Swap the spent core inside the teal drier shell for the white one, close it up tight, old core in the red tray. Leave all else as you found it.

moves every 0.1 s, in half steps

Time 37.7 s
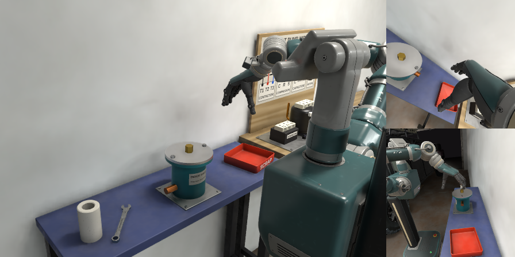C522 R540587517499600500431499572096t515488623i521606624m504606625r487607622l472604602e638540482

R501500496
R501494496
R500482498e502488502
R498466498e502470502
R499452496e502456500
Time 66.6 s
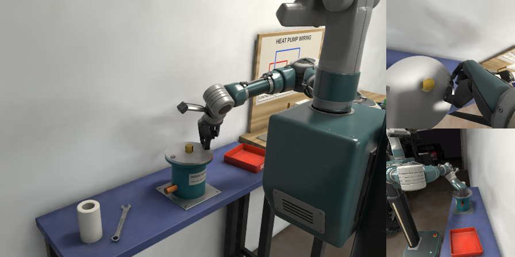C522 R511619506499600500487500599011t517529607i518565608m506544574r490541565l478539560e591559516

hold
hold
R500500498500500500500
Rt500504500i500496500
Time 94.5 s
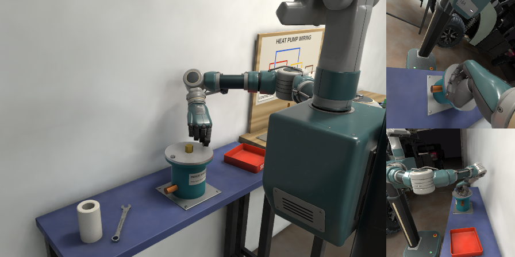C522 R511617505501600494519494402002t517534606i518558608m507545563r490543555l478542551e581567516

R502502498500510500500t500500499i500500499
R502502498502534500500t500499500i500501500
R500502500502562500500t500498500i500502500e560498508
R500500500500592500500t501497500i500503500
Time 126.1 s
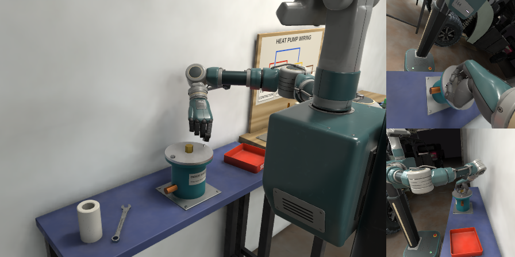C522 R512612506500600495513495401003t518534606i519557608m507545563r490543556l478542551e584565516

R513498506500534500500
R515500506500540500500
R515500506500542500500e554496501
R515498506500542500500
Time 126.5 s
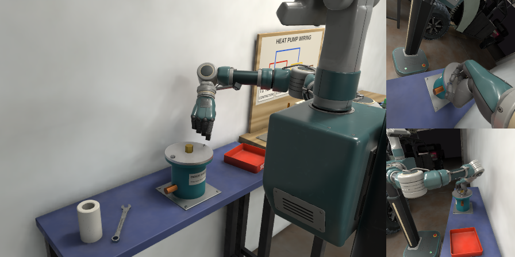C522 R514612507499600494487494401003t518534606i519557608m507545563r490543556l478542551e593565517

R515498506502540500500
R517500506500540500500
R517500506500542500500
R517500506500542500500
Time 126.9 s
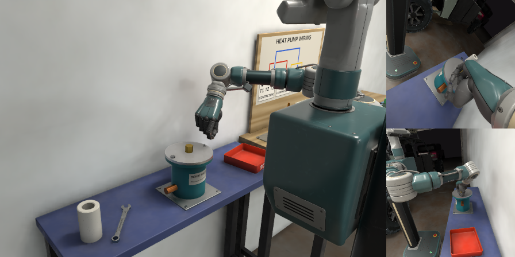C522 R518612509498600495460494409003t518534606i519557608m507545563r490543556l478542551e604565516

R515498506502542500500
R515498506500540500500
R515498506500540500500e548494488
R515500506500540500500e546492488
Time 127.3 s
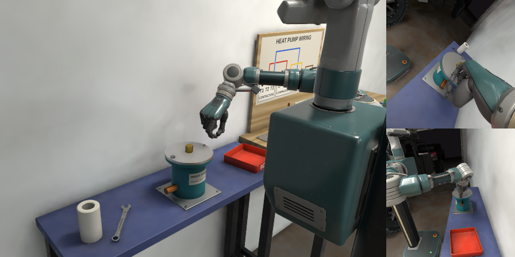C522 R521612511496600496436494424003t518534606i519557608m507545563r490543556l478542551e614565514

R515498506502542500500
R517498506500542500500
R517498506500540500500
R515500506500540500500
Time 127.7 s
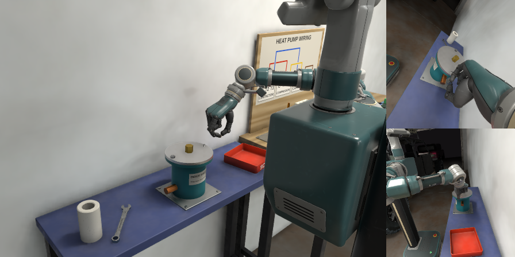C522 R524612513495600497416495445003t518534606i519557608m507545563r490543556l478542551e624564511

R515500506502542500500
R515498506500542500500
R515498506500540500500
R515498506500540498500
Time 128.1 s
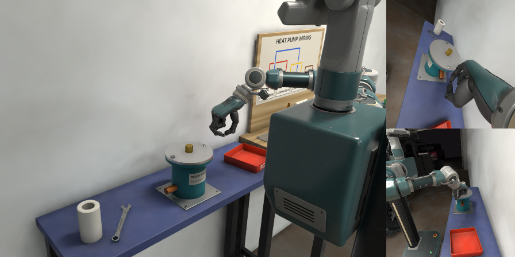C522 R527612515495600498404494471003t518534606i519557608m507545563r490543556l478542551e632564508

R515500506502540498500
R516498504500542500500
R516500504500542500500
R515502506500540500500
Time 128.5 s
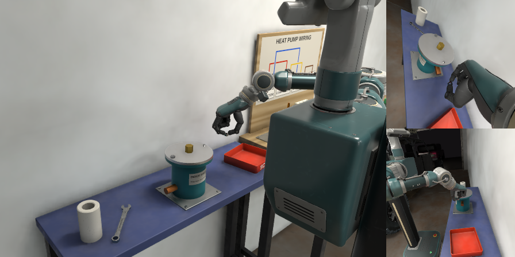C522 R530612517495600500400495500003t518534606i519557608m507545563r490543556l478542551e638565505

R515516506500538498500
R514534504500536498500
R512558502500530500500
R510576499502524500500
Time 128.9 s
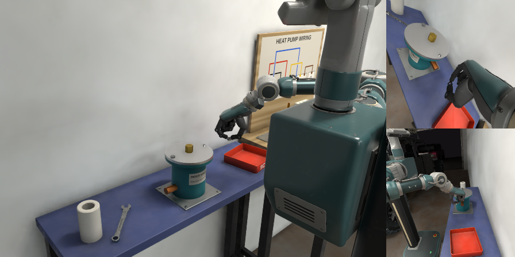C522 R533619518495600501403495524003t518534606i519557608m507545563r490543556l478542551e641566503

R508586497500516500500t502504498e498510504
R504582497e491506507
R502576498
R501574496t500505498i501495498
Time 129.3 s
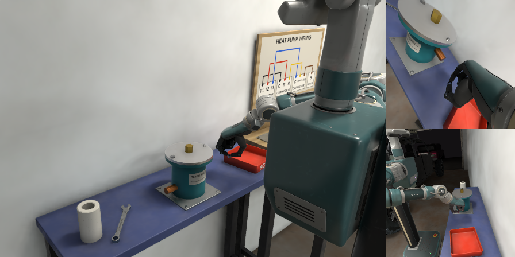C522 R534635519495600501405495531003t519534606i519557608m507545563r490543556l478542551e639568504

R501574496
R501572496
R502566496
R502554496
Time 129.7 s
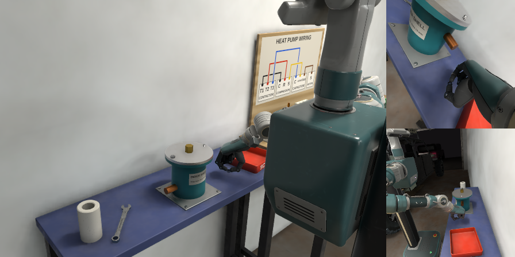C522 R533650519495600501405495531003t519534607i519557608m507545563r490543556l478542551e636571506

R501532496
hold
hold
hold
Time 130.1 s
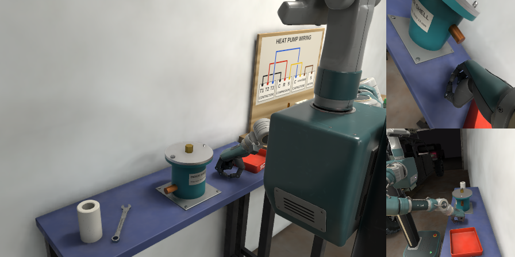C522 R533654519495600501405495531003t519534607i519557608m507545563r490543556l478542551e635573506

R500498498
hold
R500498500
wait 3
R500502498
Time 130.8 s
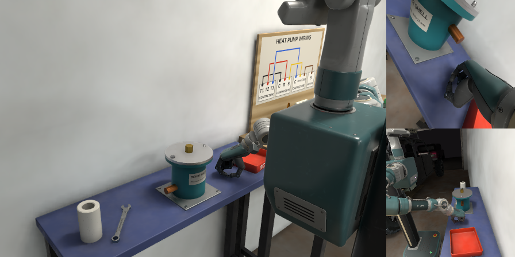C522 R533654519495600501405495531003t519534607i519557608m507545563r490543556l478542551e635573506

R501506496502500498500
R501510496
R501510496
R500512498
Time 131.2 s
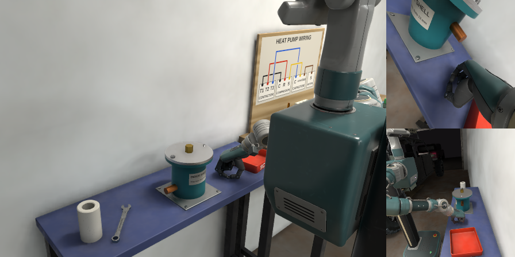C522 R533655519495600502405495531003t519534606i519557608m507545563r490543556l478542551e634573506

R500498498
hold
hold
R501500496
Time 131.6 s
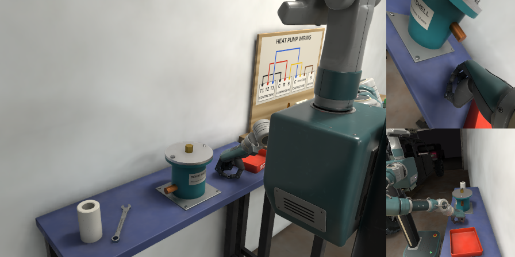C522 R533655519496600502405495531003t519534607i519557608m507545563r490543556l478542551e634573506

hold
hold
Rt500504498i500497498
Rt500501500i500499500
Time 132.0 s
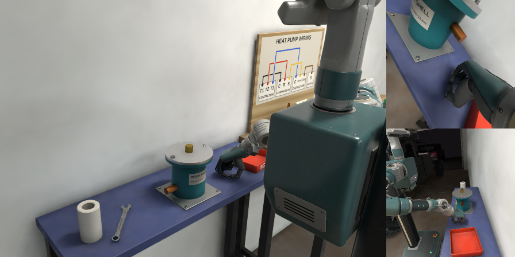C522 R534655519496600502405495531003t519534607i518557608m507545563r490543556l478542551e634573506

R500498498t500499500i500501500
Rt500498500i500502500
Rt500497500i500503500
Rt499495500i499507500m500499505r500498504l501498502
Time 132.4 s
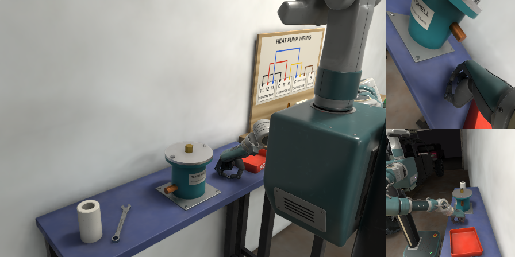C522 R534655519496600502405495531007t519531607i519560608m507545563r490543556l478542551e634573506

Rt499497500m500498507r500499504l500499503
Rm500498507r500498507l501498506
Rm499500506r500500504l500499503
Rr500500503
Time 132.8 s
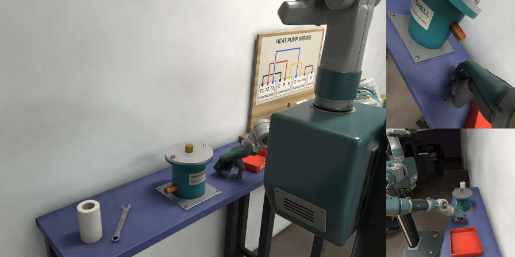C522 R534655519496600502405495531011t518529607i518565608m506543572r490541563l478539556e634573506

R499490496m500500503r500500502l500500502
R499470496r500500502
R498444498m500500501r500500502
R498416500l501500502
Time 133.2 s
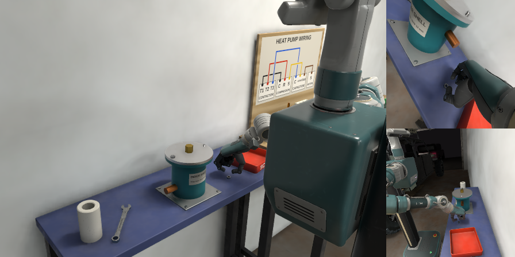C522 R534648519496600502405495531011t518529607i518565608m506543574r490541565l478539558e636572506

R498396498500502500500r500499501
R496384498r500499501
R491382495498504500500
R479384487498510500500
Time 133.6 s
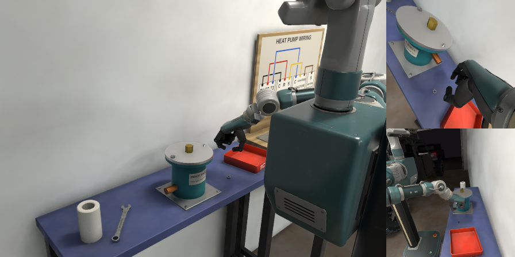C522 R533625518496600502406495533011t518529607i518565608m506543574r490540566l479539560e640567503

R469394476498518500500e478476511
R452418464500528498500e454472526
R441446456500536498500
R436474451498540498500
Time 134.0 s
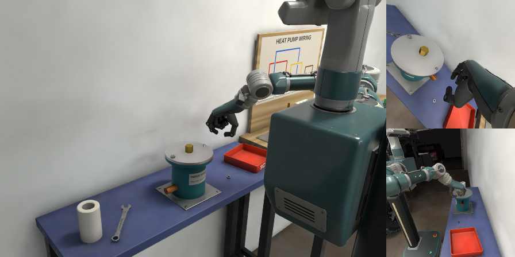C522 R524610511497600502415496552011t518529607i518565608m506543574r490540566l479539560e631562508

R436488451498540498500
R436496451498540498500
R436496449500540498500e382476527
R436496449498540500500
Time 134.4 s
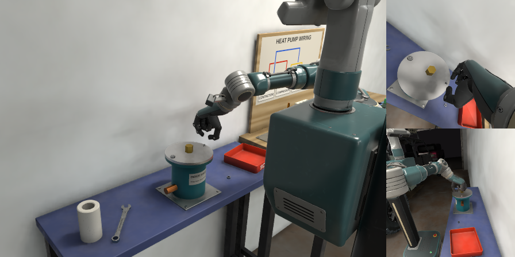C522 R511609502498600502432498573011t518529607i518565608m506543574r490540566l479539560e610559515

R436494451500540500500
R436494451498540498500
R436496451498540498500
R436496451498540498500
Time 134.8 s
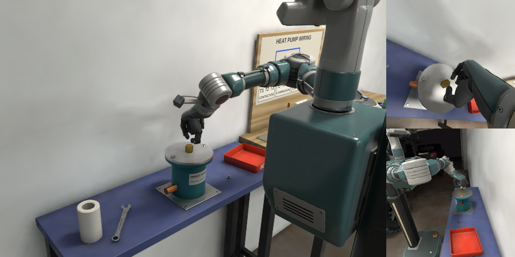C522 R498609493499600500455499589011t518529607i518565608m506543574r490540566l479539560e584556515

R440498452500540498500e382492475
R445504457500536498500e399496473
R456514464500530500500e419506474
R471528476500520500500e446514481
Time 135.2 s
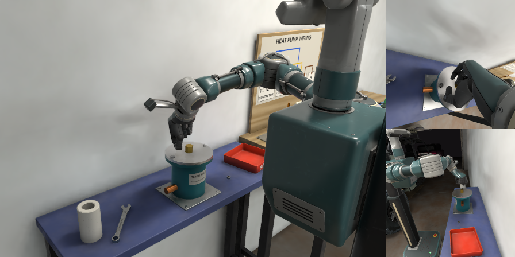C522 R488610485500600500477500597011t518529607i518565608m506543574r490540566l479539560e563555510

R484534486500510500500
R493524493500504500500
R499508496
hold
hold
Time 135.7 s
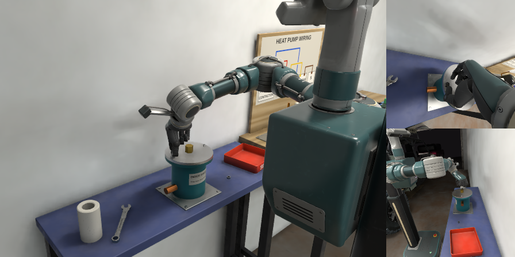C522 R487614484500600500480500598011t518529607i518565608m506543574r490540566l479539560e559557508

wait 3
R500502498
R500506498
R500510498
R500512498
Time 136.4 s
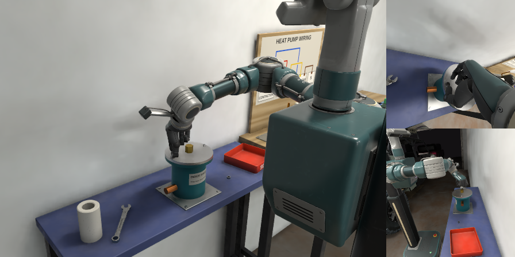C522 R487615484500600500480500598011t518529607i518565608m506543574r490540566l479539560e559558508

R501512496
R501510496
R499508496
R498508498
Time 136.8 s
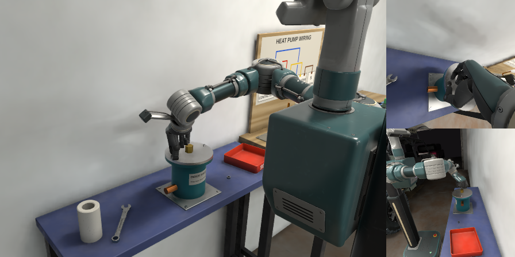C522 R487617484500600500480500598011t518529607i518565608m506543574r490540566l479539560e559559508

R500510498
R501510496
R501510496
R501498496
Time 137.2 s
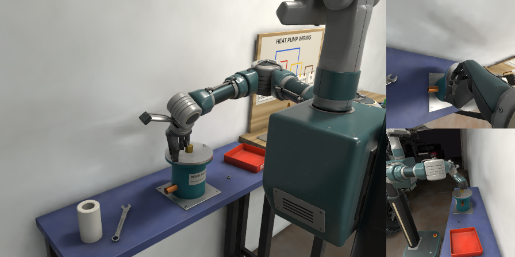C522 R487619484500600500480500598011t518529607i518565607m506543574r490540566l479539560e558560508

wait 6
Ri500500499
hold
hold
hold
hold
hold
R499498496
Ri500500501
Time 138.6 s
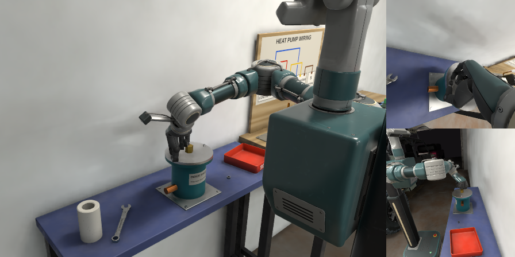C522 R487619484500600500480500598011t518529607i518565607m506543574r490540566l479539560e558560508

hold
R501500496
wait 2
Rt500505500i500495500
hold
Ri501494500
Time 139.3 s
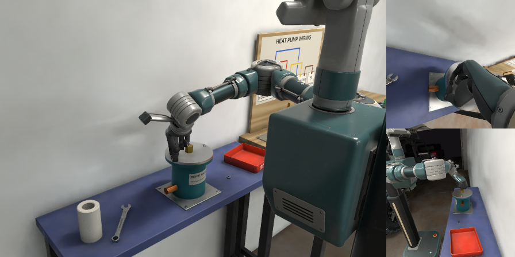C522 R487619483500600500480500598006t518532607i518562608m506543574r490540566l479539560e558560508

Rt500502500i501494500
Ri500499500
Rt500502500i500500499
Rt500500499i500496498
Rt500504497i501491496m500500498r500500498l500500498
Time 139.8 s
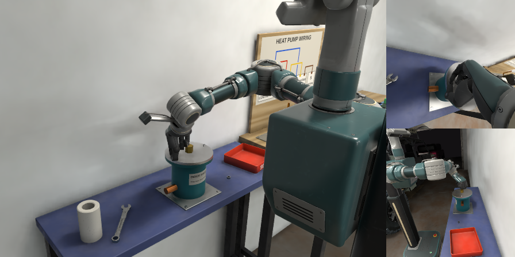C522 R487619484500600500480500598002t518534606i518559608m506543574r490540566l479539560e558560508

Rt501508495i502488494m500500497r500500497
Rt501509495i502488493m500500497r500500497l501500497
R501500496500492500500t501510495i502487493m500500497r500500497
R502500496500480500500m500500497r500500497l501500498
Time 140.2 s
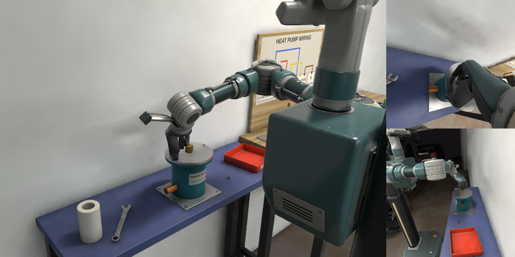C522 R487619484500600500477500597002t518535606i518558608m506543570r490540562l479539556e559560509

R502500496500462500500m500500497r500500497l500500498
R502500498500444500500m500500497r500500497l500500498
R500500498500422500500e570492523
R500500498500402500500m500500497r500501497l500501498
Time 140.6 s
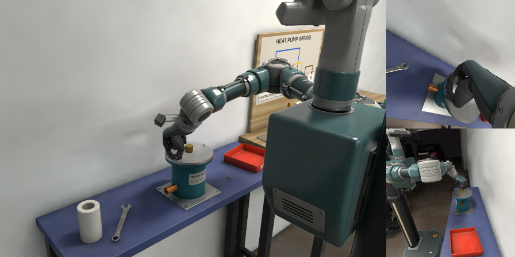C522 R487619484500600500439500579002t518534606i518558608m506543566r490540559l479540554e568559512

R500500498500392502500
R498500498500388502500e587508517
R498500498500394502500m500501498r499501499l500501498e571492511
R498500498500404502500
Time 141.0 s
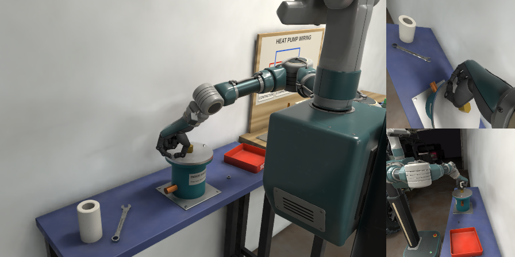C522 R486619484501600500402501517002t518534606i518558608m506544564r490541557l478541552e584559516

R498500498500414502500
R498500498500418502500m500501499r500501499
R496500498500420502500
R496500498500422502500e490558503
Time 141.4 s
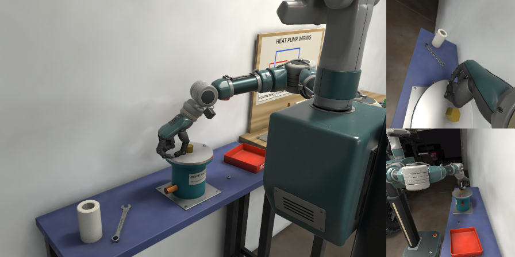C522 R486618484501600501408501462003t518534606i518557609m506545562r490542556l478541551e586561516

R496502498500414502500e470588496
R496502498498402500500
R496502498498392500500
R497502496500388500500
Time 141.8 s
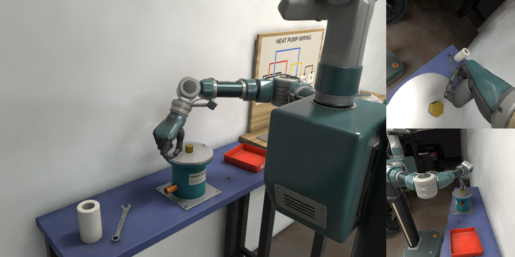C522 R486618483500600500452500412003t519534606i518557608m506545562r490542556l478541551e577573514

R497502494500386500500
R499502494500384500500e395498467
R499502494498412500500
R499500496500454498500e456486484
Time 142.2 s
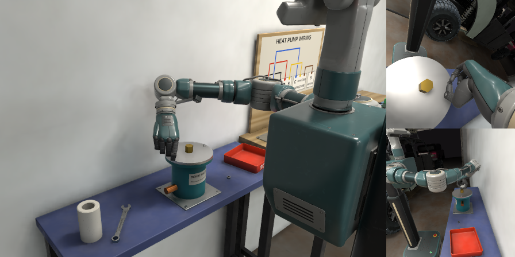C522 R486618483499600499517499401003t519534606i519557608m506545562r490542556l478541551e560574509

hold
hold
hold
R500500498500504500500t499508496i502491495r500501500
R500500498500512500500t500502499i501497499r500501500
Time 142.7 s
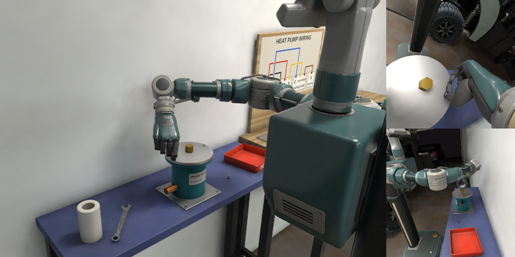C522 R486618483500600500519500402003t519534606i519557608m506545562r490542556l478541551e558573508

R500498498502536498500t500499500i500501500r500499500
R500498498502562498500t500498500i499502500r500499500
R502496500502592500500t500497500i499503500e581498528
R502496500500610500500t500497501i499503500
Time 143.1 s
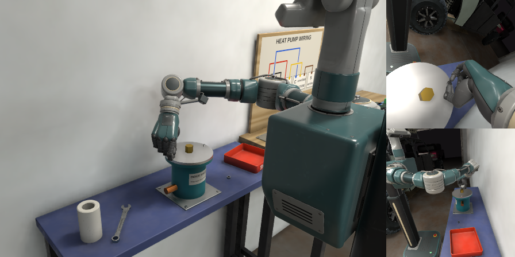C522 R485618483500600501480501402006t519532606i518559608m506545562r490542556l478541551e568573512

R502496500500616500500t500495500i499506499m500499502r500500502l500499501
R502498498500614500500t499498500m500498507r500500504l500499503e585464517
R500496498500604502500m500498507r500499503l501498506
R501496496500592502500t499501500i500501500m500499507r500499506e544448504
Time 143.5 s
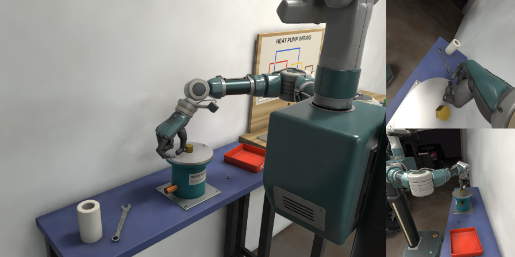C522 R486617484500600500417500444011t519528606i518565608m506543568r490541560l478540554e585567516

R501500496500586500500m500500505l500500503
R502498498500582498500t499500500m500501504r500500504l500500503e504450497
R502496496500582500500l500500502
R502500496500582500500r500500502
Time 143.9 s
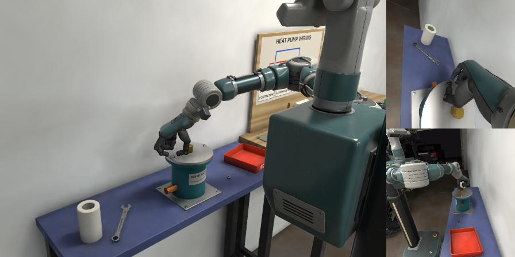C522 R486617484500600500400500498011t518529606i518565608m506544574r490541565l478539559e587558516

R501504496500590498500l500500501
R500502498502600498500
R501502496502610498500e419494486
R501502496502616500500
